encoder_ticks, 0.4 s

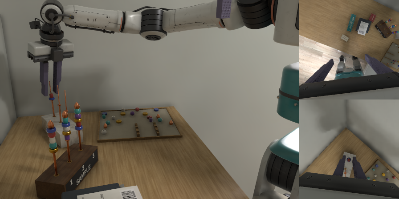R joints 50 71 -30 53 -125 91 -121, 408 -746 138, 2 -26 -97, -100 -6 0, 28. L joints 130 2 -92 77 -50 98 -103, 370 -51 403, 0 0 -100, 0 -100 0, 128. Torso joints 382. Base. Camera 770 158 416, -63 -71 -32, -75 66 0
2612,2860,1704,2655,626,3086,672,28,3531,2073,999,2923,1475,3164,875,128,382,0,0,2048

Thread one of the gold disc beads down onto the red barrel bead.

2685,2894,1705,2707,618,3184,669,28,3532,2073,999,2924,1475,3164,876,128,382,0,0,2048
